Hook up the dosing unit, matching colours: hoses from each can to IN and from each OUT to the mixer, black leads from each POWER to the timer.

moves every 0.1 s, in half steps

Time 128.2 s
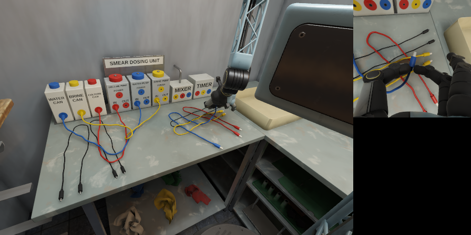C535 R566617446498580560597486522006t500484660i530594676m500513659r470594676e578447424

R443506579499454502500
R441510581500466500500
R437514580500478500500
R437520580500490500500
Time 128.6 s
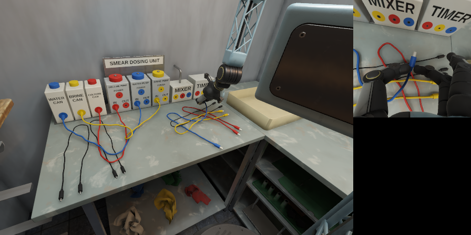C535 R553619463483581556587486547006t500484660i530594676m500513659r470594676e578448424

R445524575502500501500
R449526566500506500500e452534501
R460522553500508500500e454528499
R472514538500506500500e465520498
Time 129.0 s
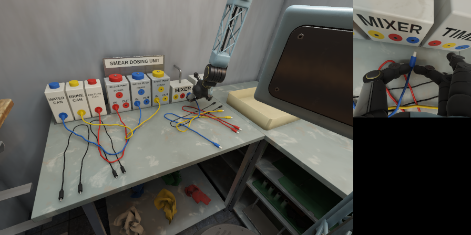C535 R542625478484581557588486545006t500484660i530594676m500513659r470594676e569455424

R487506521502504501500
R495502509t500526480i500499501m500466475r500499500
Rt500523483i500495503m500470480r500495502
Rt500520486i500492503m500475484r500491503
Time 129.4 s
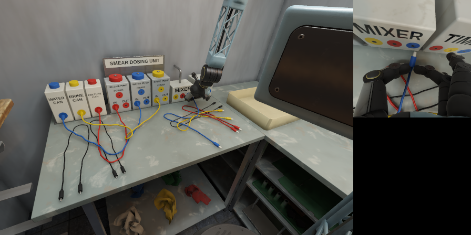C535 R541626481484580558589486543006t500484661i530593677m500513659r470593677e566456424

R500500500t500517488i500493503m500479488r500493503
Rt500515490i500499500m500481490r500499501
Ri500513495r500514495
Ri500523488m500481489r500523488
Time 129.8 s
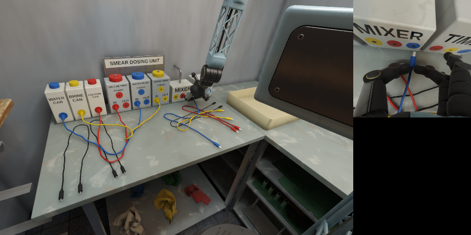C535 R540626481484580558589486543006t500484661i530591678m500514660r470591678e566456424

Ri500523487r500523487
Ri500522486r500522485
Ri500517488r500517487
Ri500513490r500513490
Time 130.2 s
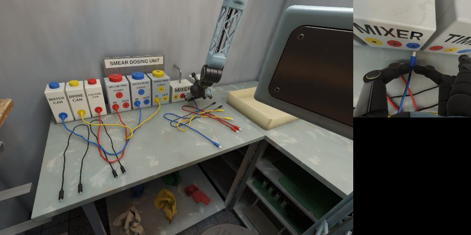C535 R540626481484580558589486543006t500484661i530619662m500514660r470618662e566456424

Rr500508494
Ri500504496
hold
hold
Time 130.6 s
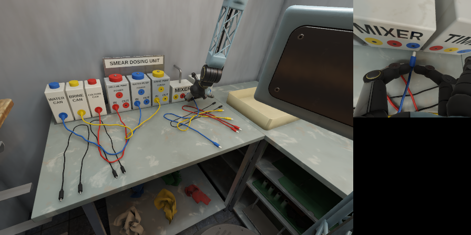C535 R540626481484580558589486543006t500484661i530625656m500514660r470626656e566456424

R494500507498496499500
R488500511496494499500
R488498513496494499500
R490498512
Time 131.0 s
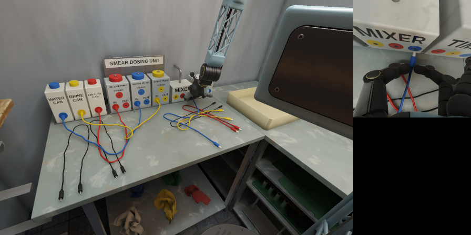C535 R539626483483581555587486547006t500484661i530626655m500514660r470626656e566456424

R495498511500500500500
R497500510
R501500511
R504500509
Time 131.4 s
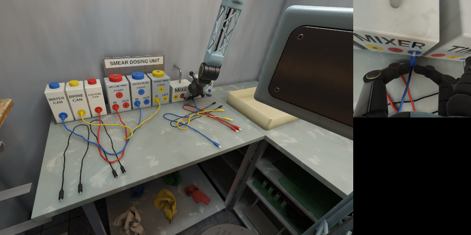C535 R538626485483582555587487547006t500484661i530626655m500514660r470626656e566457424

R502498513
R499498516
R497498516
hold
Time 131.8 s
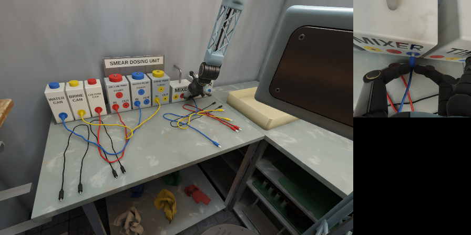C535 R538626486483582555587487547006t500484660i530626655m500514660r470626656e567457424

R500500508
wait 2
R500500506t500508496m500490495
R501498502t500500501m500499500
Rt500499500m500501500
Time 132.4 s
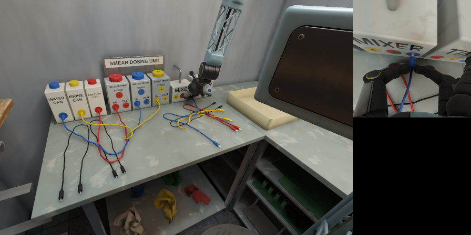C535 R538626486483581555587487547006t500484661i530626655m500514661r470626656e567457424

R502500501504500501500
R502502499516500509500t500498500m500502500
R506506495529498515500m500502500
R507506492540498520500t500495500m500504500
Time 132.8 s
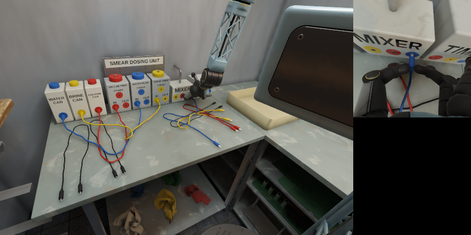C535 R539626487477571567588486546010t500482661i530626655m500516661r470626656e572462426

R505504491545498524500t500495499m500502500e555588512
R501504490547498526500
R501506490543498523500t500499499i500499501
R505506491532498518500t500501499r500499501
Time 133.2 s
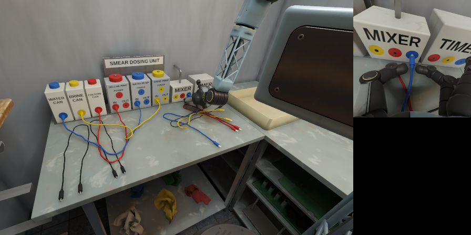C535 R539627485467544584589486543016t500478659i530626656m500517661r470626656e582480427

R504502495520498510500t500502499
R501500496t500502499
R499500498503500503500
Rt500501499i500500501
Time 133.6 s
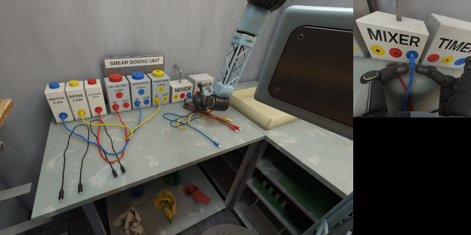C535 R539626484465537586590486542014t500480659i530625656m500517661r470625657e584486427

hold
R500500500t500502499m500498499
Rt500505500m500494500
hold
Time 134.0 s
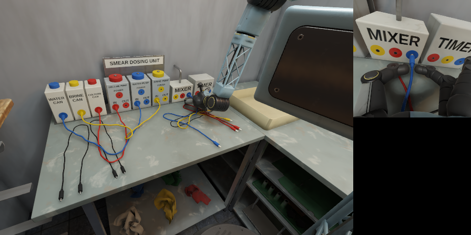C535 R539627484465537586590487542008t500483658i530625657m500514660r470625657e584487427

Rt500504500m500495500
Rt500504500m500494500
Rt500504500m500494500
Rm500494499
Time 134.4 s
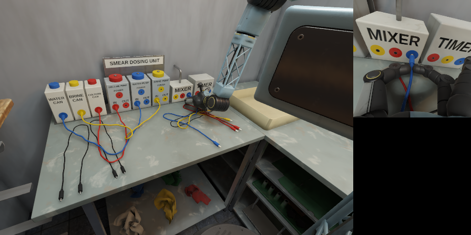C535 R539627484465537586590487542001t500486659i530625657m500510662r470625657e584487427

Rt500503498i500499501m500493496r500499501
R499500504t500504497i500497503m500493495r500498502
R497498512i500496503r500497502
R492496519i500497502m500492496r500497502
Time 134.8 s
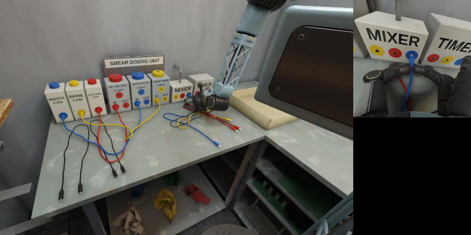C535 R539627485465537586590487542001t500486658i530623659m500510661r470623659e584487427

R491494524t500505498i500498502r500498502
R488496526i500496503m500490496r500496504
R489496524t500506498i500495504r500495504
R486496527i500498501m500489495r500498502
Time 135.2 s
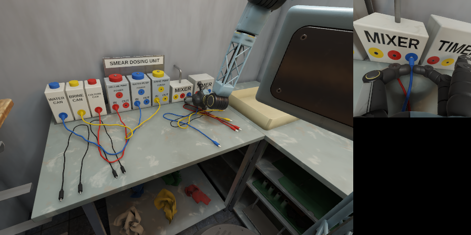C535 R538626487465537586590487542002t500485657i530614666m500511660r470617663e584486427

R488498526t500507498i500503497m500488495
R491500524t500507498i500506495m500487495r500499501
R495500517t500508497m500486494r500499500
R497500510
Ri500504496m500485493r500499500
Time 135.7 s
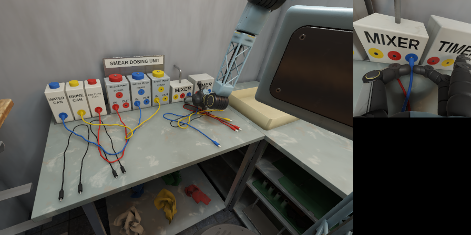C535 R538626487465537586590487542002t500485657i530614666m500511660r470617663e584486427

R497500510t500509496i500504497m500484492r500496503
hold
Rt500510495i500504497m500483491r500496503
R495500511
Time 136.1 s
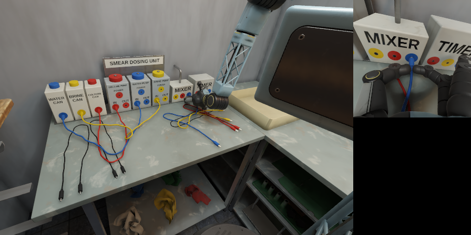C535 R538626487465537586590487542002t500485657i530617664m500511660r470613666e584486427

R491498518t500511495m500481490r500498501
R486498525
R486500527t500512494i500499500m500480489r500498501
R486504527
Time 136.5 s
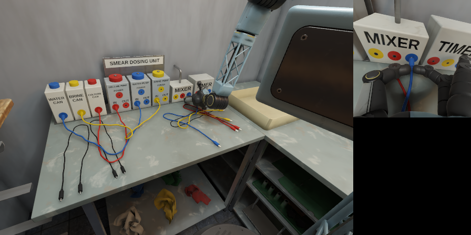C535 R538626487465538586590487542003t500485657i530617664m500511659r470611667e583486427

R490504528t500513494i500499500m500478489r500498501
R495502526i500495504m500478488
R495500526i500493505m500477488r500499501
R490498526
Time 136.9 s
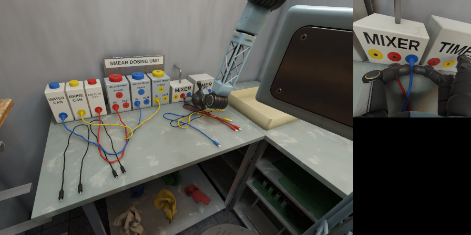C535 R538626487465537586590487543003t500485657i530614666m500511659r470609668e583486427

Rt500514493i500497502m500476487r500498501
R491500522t500515493i500498501m500475486r500498502
R496502513i500497501r500498501
R501502504t500516492m500474485r500498501
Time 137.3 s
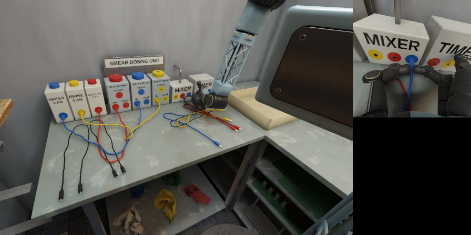C535 R538626487465537586590487542002t500485657i530608670m500511660r470608670e583486427

R501502502
Rt500517490i500499501m500473482r500499501
hold
Rt500518489i500498501m500472480r500498501
hold
R499504502t500512492i500504498m500480486r500504497
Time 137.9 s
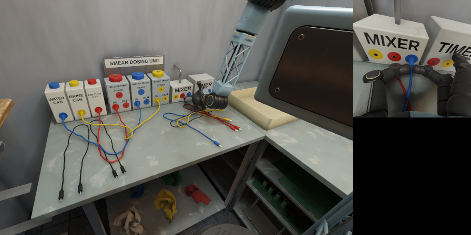C535 R538625487465537586590487542002t500485658i530604671m500510661r470604671e584486427

R502504501t500501497i500514491m500496495r500513492
Rt500494500i500518487m500508499r500519487
Rt500492500i500515489m500510499r500516488
R501500498t500492501m500512501
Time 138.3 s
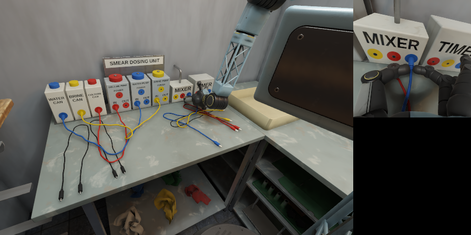C535 R538626487465537586590487542010t500482658i530621660m500515659r470621660e584486427

R500494494t500496500m500505501
R503482482t500499500r500501499
R508472465
R516468438502496501500
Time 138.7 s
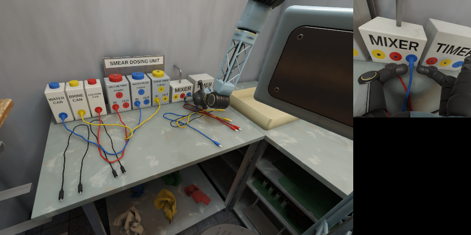C535 R539623485465537586590487542019t500478658i530625657m500520660r470625657e585483427

R522470417504490501500e510480501
R526478405503476503500
R528484406501460502500e516484501
R528488419500446500500e479482500
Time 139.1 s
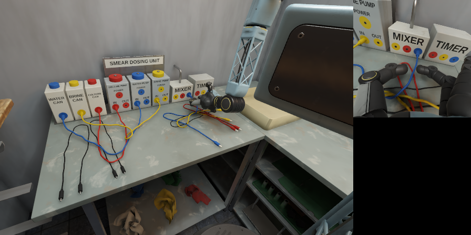C535 R544617464451536579581486557019t500478658i530625657m500520660r470625657e588478427

R522490433499436498500e463480499
R517494442497432495500e469482499
R520496447495432494500
R519496449496430493500
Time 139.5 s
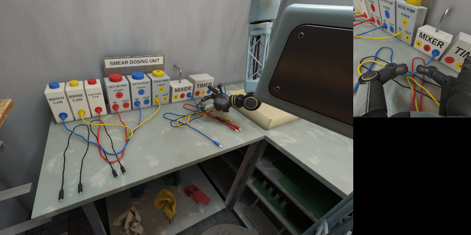C535 R547615450421539547546486588019t500478658i530625657m500520660r470625657e581475427

R517496449498426491500
R515496450498424491500
R514496452498424491500
R512498453501424490500
